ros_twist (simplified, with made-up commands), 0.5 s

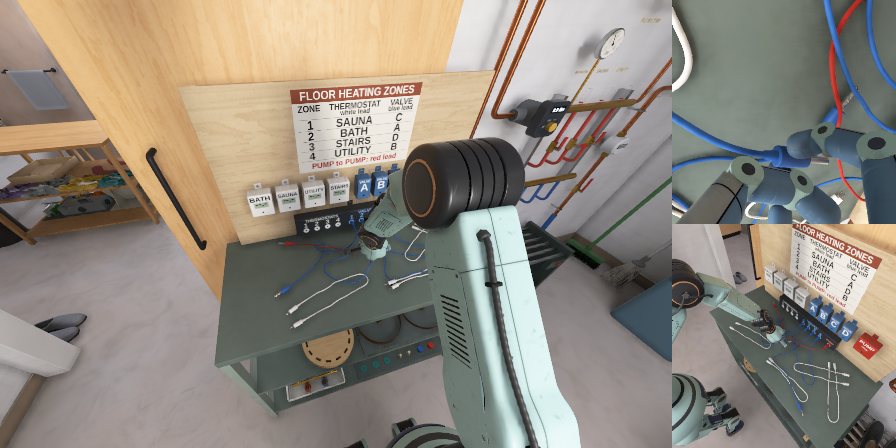R 544 -106 41, 36 -25 -90, 74 -51 44, 20, tips 0 27 100, 13 4 134, -13 3 134. Base. Camera 53 186 685, 72 -21 -66, -28 -96 0

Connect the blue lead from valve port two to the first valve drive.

twist: {linear: {x: 0.025, y: 0.000, z: 0.163}, angular: {x: 0.01, y: 0.02, z: 0.13}}
gripper: {position: 0.005}
thumb: {thumb_x: 0.000, thumb_y: 0.000, thumb_z: 0.000}
index: {index_x: 0.000, index_y: 0.000, index_z: 0.000}
middle: {middle_x: 0.000, middle_y: 0.000, middle_z: 0.000}
cmd_vel: {linear: {x: 0.000, y: 0.000}, angular: {z: 0.000}}
